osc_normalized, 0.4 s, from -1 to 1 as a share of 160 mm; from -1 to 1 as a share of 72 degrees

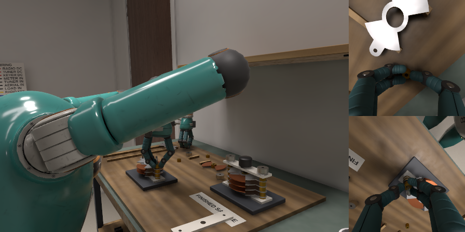R 354 -40 86, -3 5 -100, -70 71 6, 5, tips 0 -12 145, 12 10 146, -12 9 146. L 646 260 15, -6 -4 -100, 82 57 -7, 6, tips 0 14 129, 12 -9 131, -12 -9 130. Base. Camera 40 -736 346, 47 87 -15, 87 -48 -4

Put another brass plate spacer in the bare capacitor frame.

[0.001, 0.000, 0.105, 0.000, 0.000, -0.003, 0.80, 0.000, -0.052, 0.011, 0.000, 0.045, 0.007, 0.000, 0.051, 0.011, -0.175, -0.061, 0.200, 0.000, 0.000, -0.050, 1.00, 0.000, 0.000, 0.000, 0.000, 0.000, 0.000, 0.000, 0.000, 0.000, 0.000, 0.000, 0.000]
